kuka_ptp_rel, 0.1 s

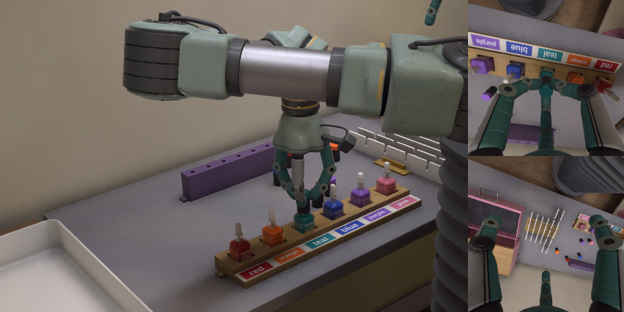R joints 109 32 -80 106 -117 131 120, 433 -130 300, 0 0 -100, 0 100 0, 142, tips 0 -82 147, 71 41 147, -71 41 147. L joints 103 58 -113 131 -120 91 -172, 369 263 83, 0 0 -100, -79 61 0, 16, tips 0 16 145, 14 -8 145, -14 -8 145. Torso joints 305. Base. Camera -531 749 616, 85 -34 -41, -40 -91 -6

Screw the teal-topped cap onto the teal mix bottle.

L: PTP_REL {A1 0.16, A2 0.14, A3 0.02, A4 0.14, A5 0.08, A6 0.13, A7 -0.08}
L: GRIP(1.8)
L: SET_thumb({thumb_x 0.0, thumb_y 4.7, thumb_z 2.9})
L: SET_index({index_x 6.9, index_y -3.2, index_z 5.0})
L: SET_middle({middle_x -6.7, middle_y -3.9, middle_z 4.7})
